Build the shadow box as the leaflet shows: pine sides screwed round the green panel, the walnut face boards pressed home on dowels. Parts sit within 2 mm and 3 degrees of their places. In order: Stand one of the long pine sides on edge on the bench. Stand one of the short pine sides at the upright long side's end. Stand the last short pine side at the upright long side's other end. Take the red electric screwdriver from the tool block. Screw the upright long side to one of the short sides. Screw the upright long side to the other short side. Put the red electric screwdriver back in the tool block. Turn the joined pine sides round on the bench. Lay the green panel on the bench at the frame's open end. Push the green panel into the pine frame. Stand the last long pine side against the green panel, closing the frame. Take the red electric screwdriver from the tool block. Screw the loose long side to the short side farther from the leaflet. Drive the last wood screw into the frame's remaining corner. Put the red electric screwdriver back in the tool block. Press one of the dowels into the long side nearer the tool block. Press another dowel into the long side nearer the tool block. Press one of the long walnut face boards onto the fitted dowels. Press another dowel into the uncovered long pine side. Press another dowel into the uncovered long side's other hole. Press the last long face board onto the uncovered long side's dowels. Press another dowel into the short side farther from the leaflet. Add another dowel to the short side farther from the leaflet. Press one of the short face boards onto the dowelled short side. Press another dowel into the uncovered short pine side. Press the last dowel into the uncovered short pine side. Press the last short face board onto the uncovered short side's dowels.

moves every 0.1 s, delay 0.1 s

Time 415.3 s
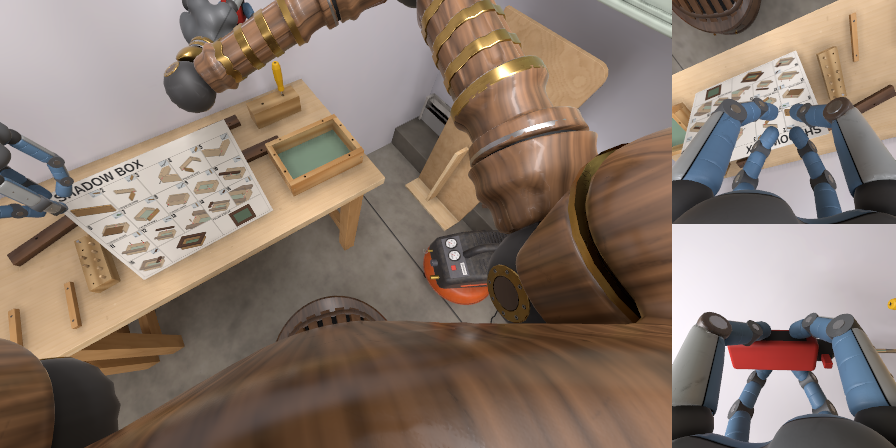C565 R443576424511497599428569509049t500463677i530493676m492532675r464504677e526539368 L367601311500600500445500417029t500524678i524500679m500476679r476500678e329539206

B486534579
Rt501527486r544489472 B486533578
B487531575
B488530572
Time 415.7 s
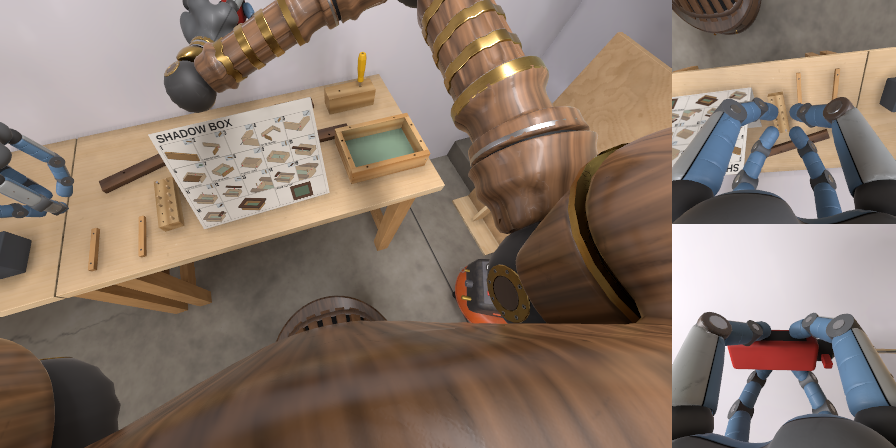C565 R443576425511497599428569510049t500463677i530493676m492532675r464504677e532539369 L368601311500600500445500417029t500524678i524500679m500476679r476500678e331539213

B488528567
B489526561
B491523554
B493520547
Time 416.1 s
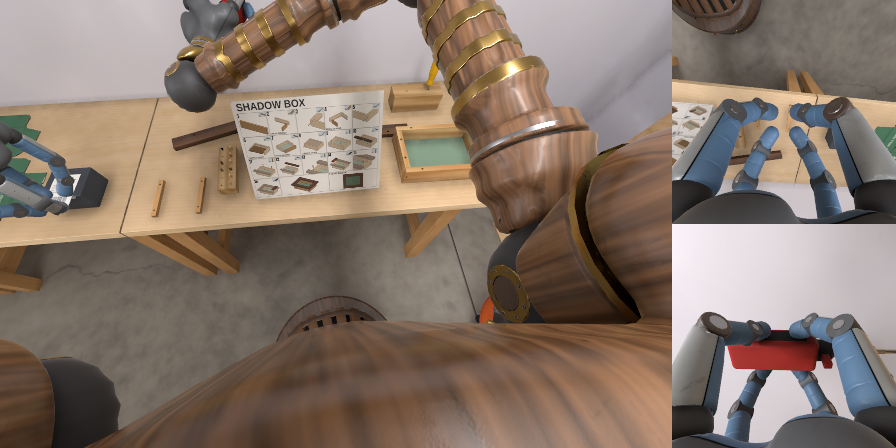C565 R443576425511497599428569510049t500463677i530493676m492532675r464504677e529539369 L368601311500600501445500417029t500524678i524500679m500476679r476500678e330539210

B494517540
B495513531
B497509522
B498506513
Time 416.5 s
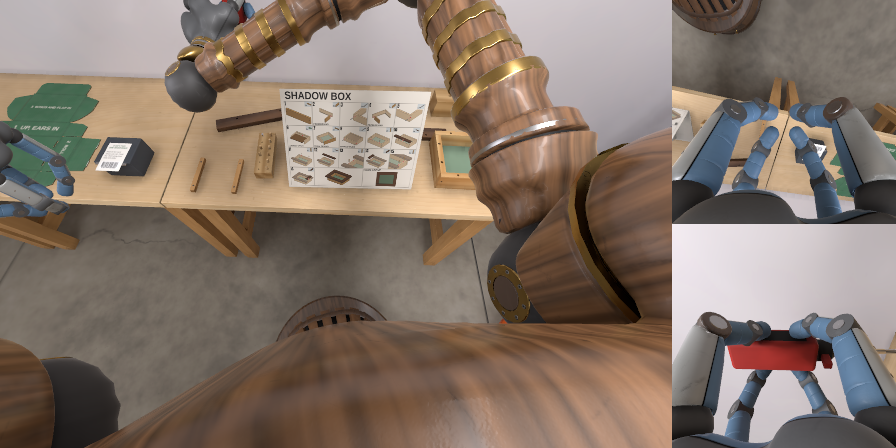C565 R443576425511497599428569510049t500463677i530493676m492532675r464504677e533539370 L368601311500600501445501417029t500524678i524500679m500476679r476500678e331539214

hold
hold
hold
hold
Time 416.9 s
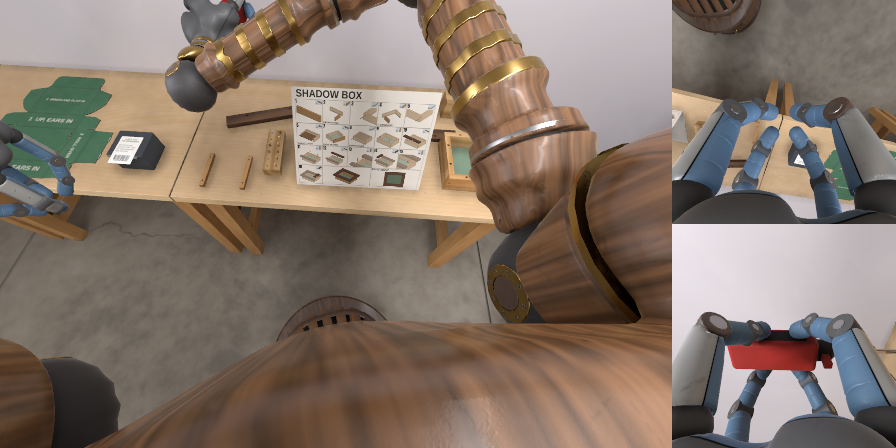C565 R443576425511497599428569510049t500463677i530493676m492532675r464504677e532539370 L368601311500600501445500417029t500524678i524500679m500476679r476500678e331539214

hold
R500511498
R501525499
R501538500 L502499500
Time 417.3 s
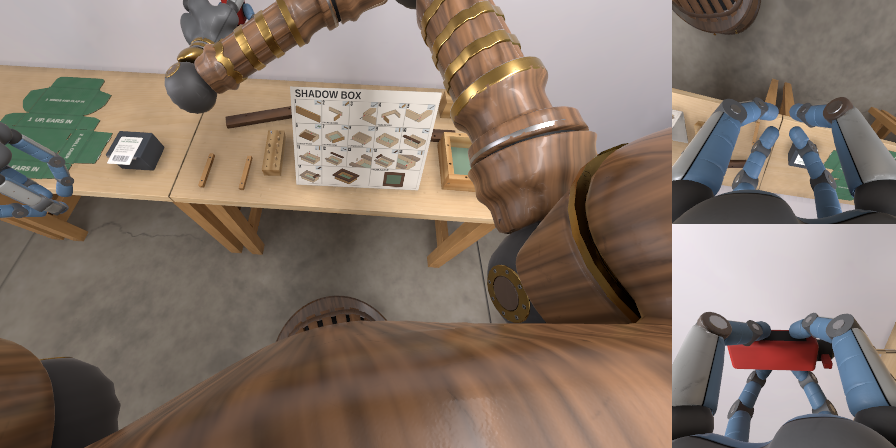C565 R443580425511498599428569509049t500463677i530493676m492532675r464504677e531543370 L367601311500600500445500417029t500524678i524500679m500476679r476500678e330539214

R500544501501500499500e488530501
R500549500501499499500t501528486e488530500
R500548499e488532499
R500547498e488532498
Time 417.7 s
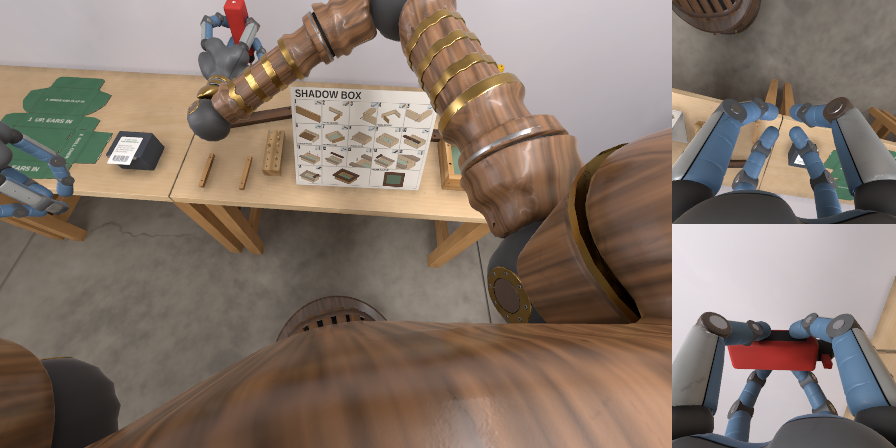C565 R442600425510496599429569510049t500463677i530493676m492532675r464504677e526557370 L367601311500600500445500417029t500524678i524500679m500476679r476500678e330539213

R500546499e489533497
R500542499500499499500e488530496
R501539499e489529495
R501533499500500500500e491525495
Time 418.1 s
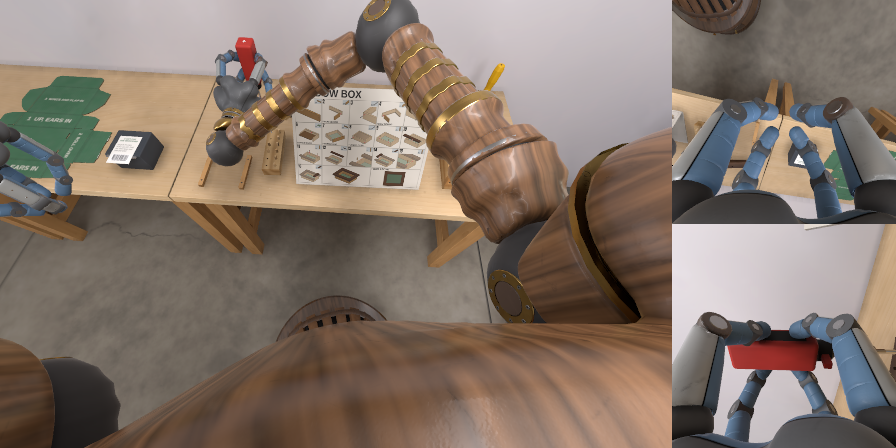C565 R441617425510496599429570510049t500463677i530493676m492532675r464504677e523566369 L367601311500600500445500417029t500524678i524500679m500476679r476500678e331538214

R501530498e492523495
R502524499e494518496
R502516500
R501508499
